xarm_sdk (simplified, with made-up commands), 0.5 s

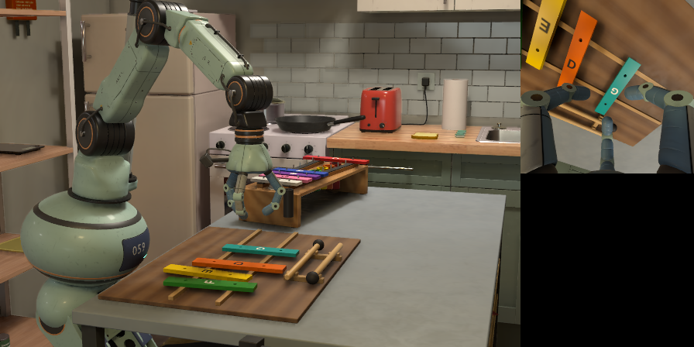R 470 -287 106, 1 -4 -100, 0 100 -4, 54, tips 0 -35 136, 31 18 136, -30 17 136. Base. Camera 987 -1745 483, -31 93 -19, 95 32 -1
arm.set_servo_cartesian([470.3, -286.6, 105.6, -177.8, 0.3, -179.7])
arm.set_gripper_position(323)
arm.move_thumb(0.0, -34.7, 136.2)
arm.move_index(30.6, 17.6, 136.2)
arm.move_middle(-30.2, 17.4, 136.0)
base.move(0.0, 0.0, 0.0)

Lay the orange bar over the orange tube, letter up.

arm.set_servo_cartesian([469.4, -364.7, 53.8, -177.2, 0.4, -178.5])
arm.set_gripper_position(321)
arm.move_thumb(0.0, -34.8, 136.2)
arm.move_index(30.2, 17.7, 135.5)
arm.move_middle(-30.2, 17.3, 136.0)
base.move(0.0, -0.3, 0.0)
